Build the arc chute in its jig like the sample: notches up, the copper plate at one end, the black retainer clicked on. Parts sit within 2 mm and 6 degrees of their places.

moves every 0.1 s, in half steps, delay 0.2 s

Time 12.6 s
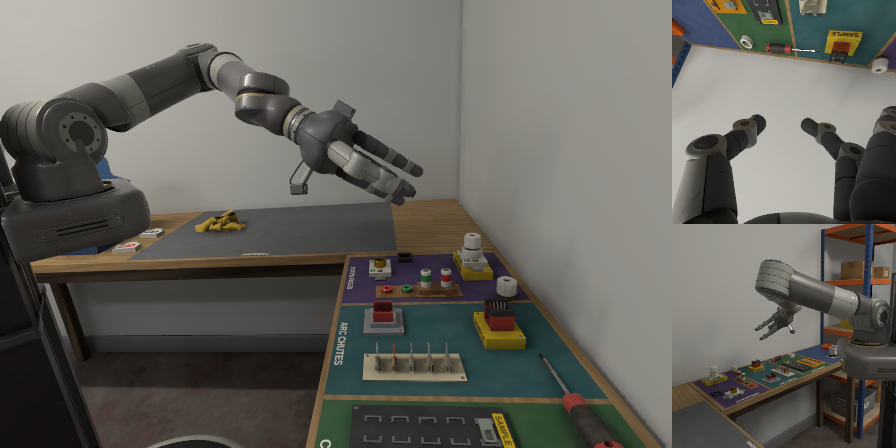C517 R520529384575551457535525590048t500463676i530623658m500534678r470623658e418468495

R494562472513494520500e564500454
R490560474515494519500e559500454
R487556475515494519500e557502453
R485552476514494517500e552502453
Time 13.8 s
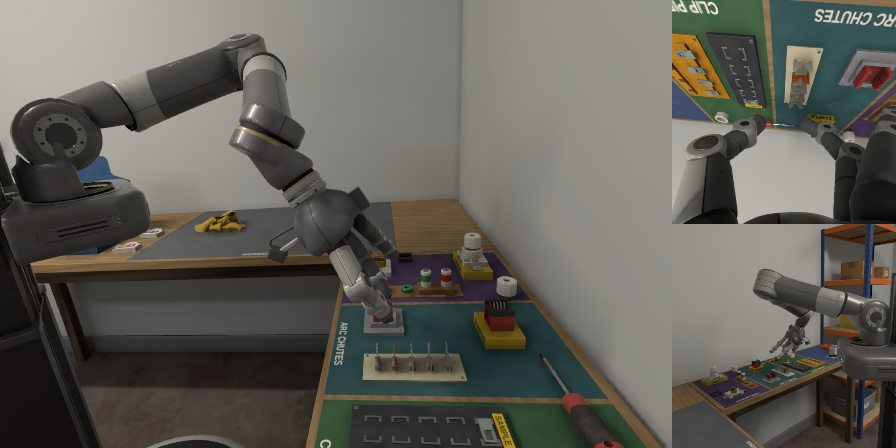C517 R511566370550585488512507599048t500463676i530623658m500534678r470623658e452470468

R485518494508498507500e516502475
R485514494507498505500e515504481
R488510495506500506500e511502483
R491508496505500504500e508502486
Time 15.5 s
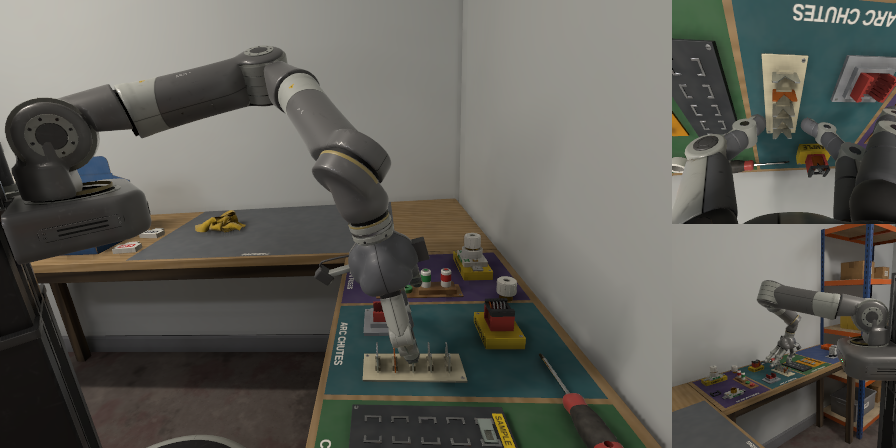C517 R521587374525597505510492599048t500463676i530623658m500534678r470623658e464480453

R500510500500500500500
hold
R498502501
hold
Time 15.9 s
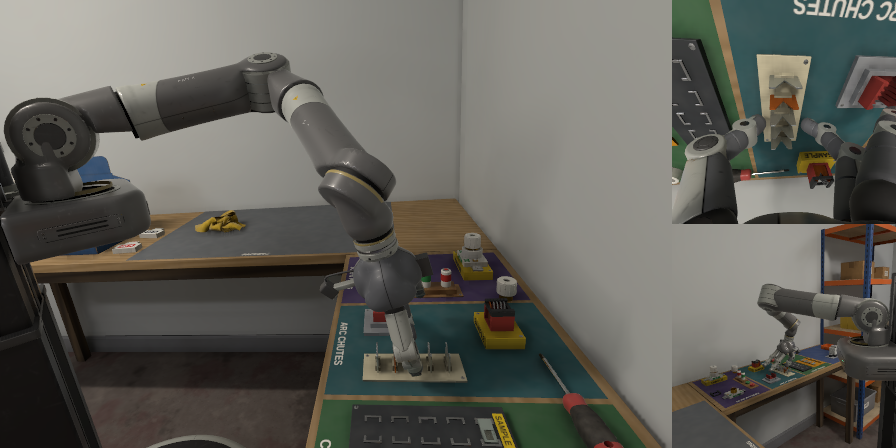C517 R522592375525597506510492599048t500463676i530623658m500534678r470623658e465483452

R500500500
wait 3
Rt500505500m500495500
hold
Rt500505500m500495500
Rt500505500m500495500
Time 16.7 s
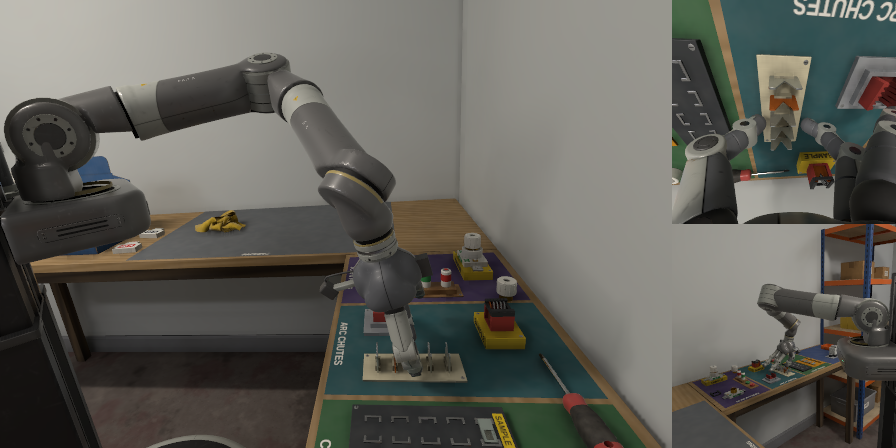C517 R522592375525597506510492599046t500464676i530623658m500533678r470623658e465483452

Rt500505500m500495500
Rt500505500m500495500
Rt500501500m500498500
Rt500503499i500499500m500494498r500499500
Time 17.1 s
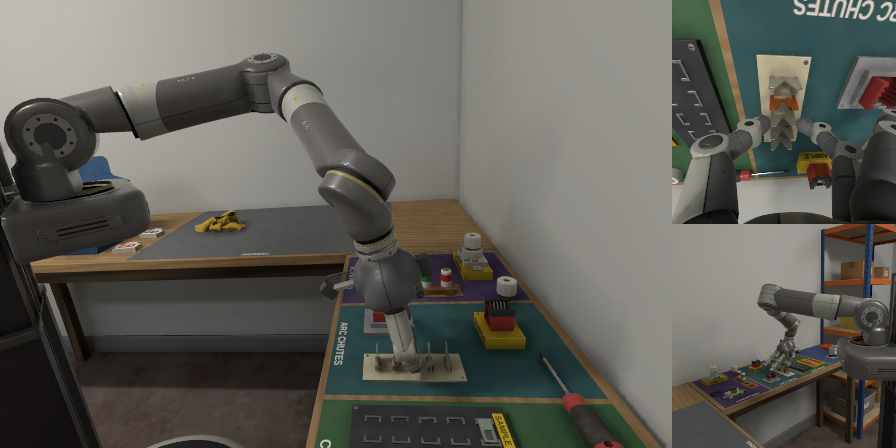C517 R522592375525597506510492599034t500470676i530623658m500527678r470623658e465483452

Rt500506498i500496504m500489496r500496504
Rt500507498i500492506m500488496r500492506
R500486500t500508498i500492506m500488497r500492506
R500462500i500492506r500492506
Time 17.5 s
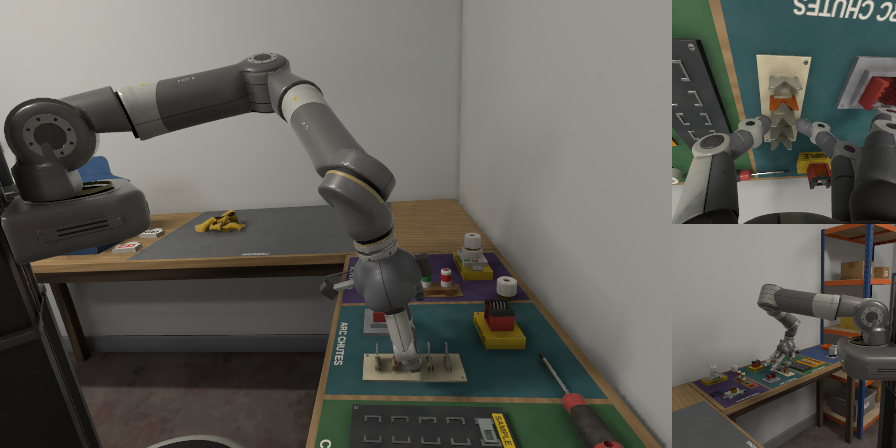C517 R522592375525597506510492599032t500471676i530619662m500526678r470619662e465483452

R497442515i500492505r500492505e485468518
R494436540i500492505r500492505
R491450567
R488478586i500493504r500493504
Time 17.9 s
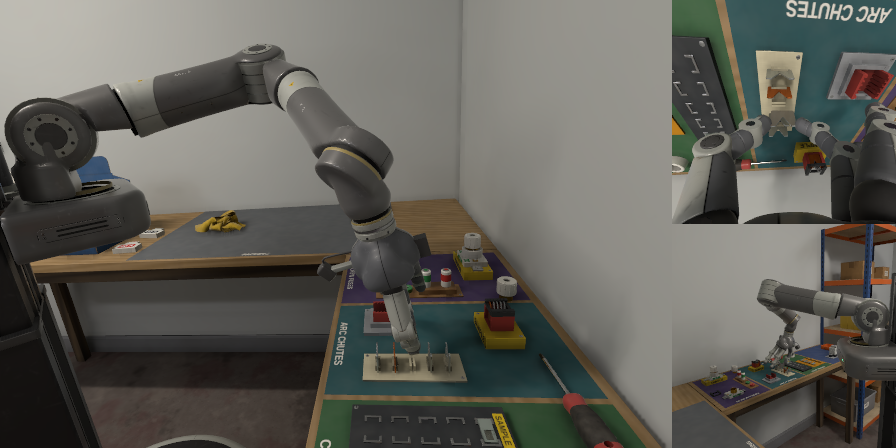C517 R522584376525597506510492599031t500471676i530610668m500525678r470610668e463479454

R486496596e451490570
R487502598e450494566
R487506585i500496502r500496502e454496554
R491512559e468502538
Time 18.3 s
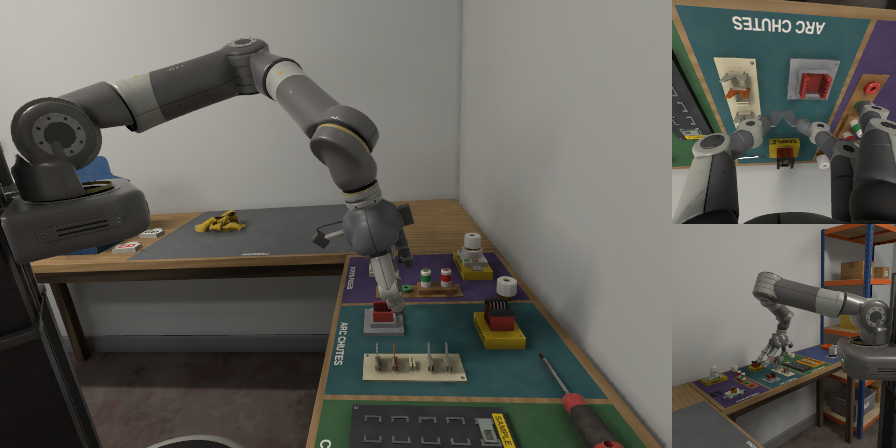C517 R519578396525597505510492599031t500471676i530601674m500525678r470601674e453473467

R496516534
R499516514i500497501r500497501
R500512504
R500506500
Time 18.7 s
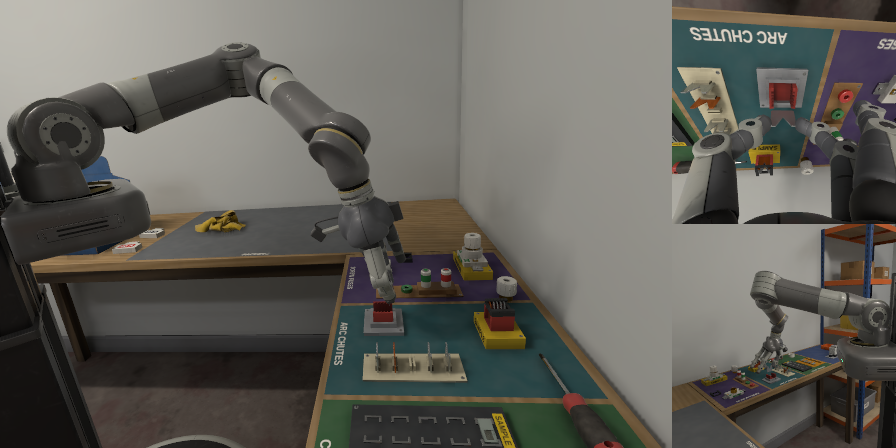C517 R517581408525597505510492599031t500471676i530598675m500525678r470598675e446473476

R500504500i500498501r500498501
hold
hold
R500498500
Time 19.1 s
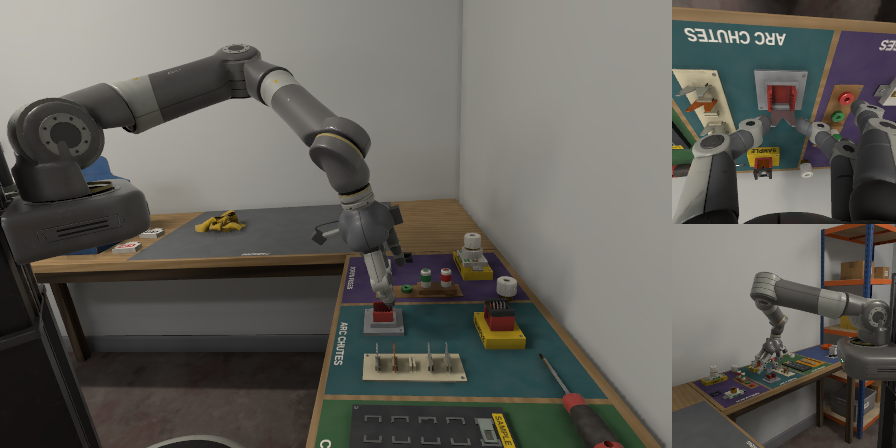C517 R517582408525597505510492599031t500471676i530595676m500525678r470595676e446474476

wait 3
R499504498
R499508498497498499500
R500508500
R498508501
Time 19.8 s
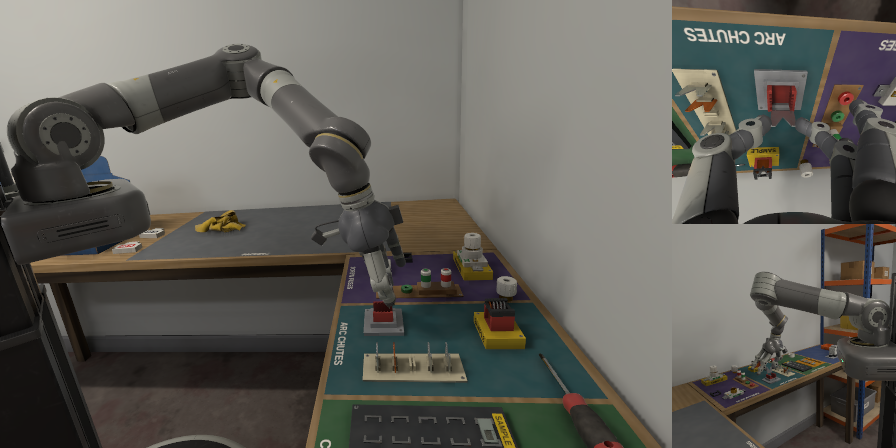C517 R517582408525597506510492599031t500471676i530594677m500525678r470594677e446474476

R500510500
R499510498
R500506500
R500504500
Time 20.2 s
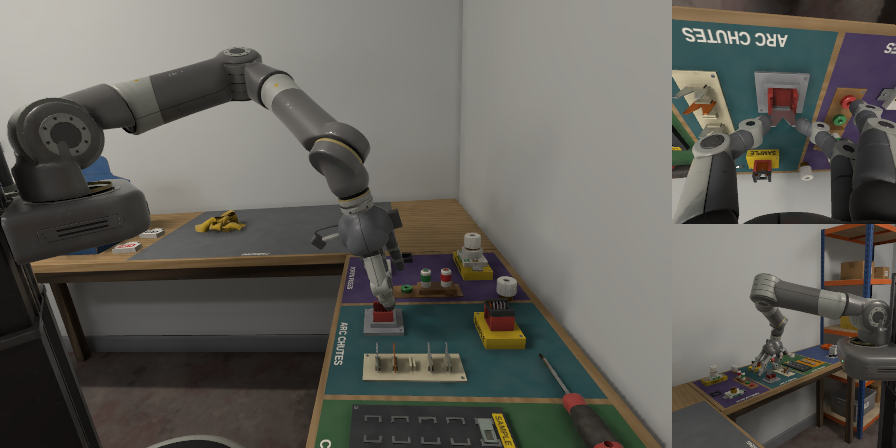C517 R517584408525597505509493599031t500471676i530594677m500525678r470594677e446476477

hold
hold
hold
R500504500
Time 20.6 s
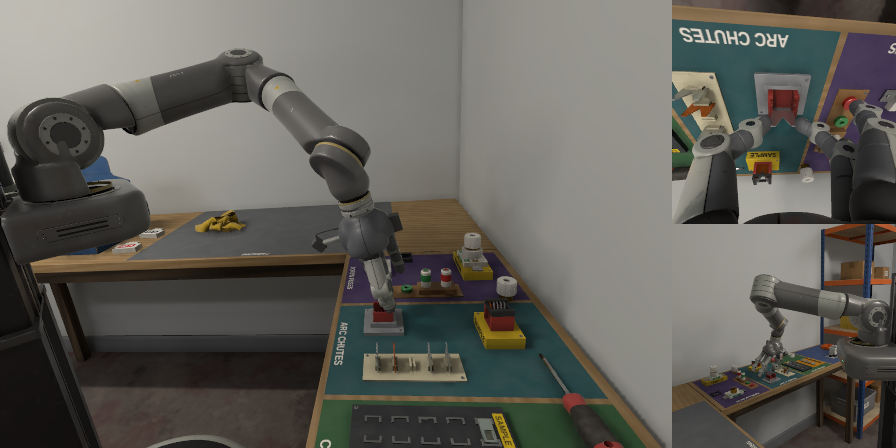C517 R517586408525597505509493599031t500471676i530594677m500525678r470594677e447476477

R500510500
R500512500
R500512500t500506498m500491497
Rt500502499m500497499
